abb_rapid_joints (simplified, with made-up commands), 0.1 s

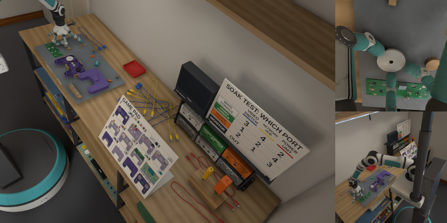R joints -30 71 71 0 38 167, 602 317 826, 0 0 -100, -74 -68 0, 44, tips 0 -29 133, 113 -37 129, 18 24 133, -18 24 133, -113 -37 129. Torso joints 829. Base. Camera 40 -1109 1983, 51 37 -78, 73 -66 17
MoveAbsJ [-30.2,70.8,71.4,0.2,37.6,167.4], v10, fine, tool0;
g_MoveTo 43.9;
Set_thumb [0.0,-29.3,132.9];
Set_index [112.9,-36.9,129.0];
Set_middle [17.8,24.4,132.7];
Set_ring [-18.0,24.5,133.0];
Set_little [-112.9,-36.7,129.1];
Set_torso [828.9];
Set_base [0.0,0.0,0.0];

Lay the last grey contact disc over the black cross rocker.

g_MoveTo 37.9;
Set_thumb [0.0,-27.4,132.6];
Set_index [113.0,-37.0,129.4];
Set_middle [14.8,20.5,132.8];
Set_ring [-15.7,21.1,132.9];
Set_little [-113.0,-36.8,129.4];
